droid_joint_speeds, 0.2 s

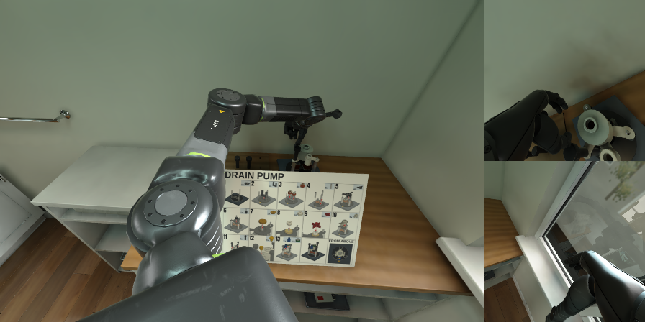R joints 107 49 -65 108 -100 103 -125, 443 -209 1308, 0 0 -100, 100 0 0, 96, tips 15 -12 123, 21 106 124, 4 106 125, -13 107 122, -28 104 102. L joints 90 63 -102 68 57 -73 85, 525 597 1009, 0 0 -100, -32 -95 0, 45, tips 9 -24 123, 24 -84 126, 6 -84 125, -10 -40 66, -21 -39 59. Torso joints 385. Base. Head 65 41. Camera 28 80 1486, 32 69 -66, 91 -42 0

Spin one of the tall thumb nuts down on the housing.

[0.00, 0.01, 0.01, 0.02, 0.01, 0.01, 0.01, 0.00, 0.000, 0.000, 0.000, 0.000, 0.000, 0.000, 0.000, 0.000, 0.000, 0.000, 0.000, 0.000, 0.000, 0.000, 0.000, 0.02, 0.20, 0.01, 0.43, -0.09, -0.14, 0.18, 0.40, 0.017, 0.016, 0.003, 0.000, 0.000, 0.000, 0.000, 0.000, 0.000, 0.000, 0.000, 0.000, 0.000, 0.000, 0.000, 0.000, 0.002, 0.001, -0.01, 0.00, 0.00]
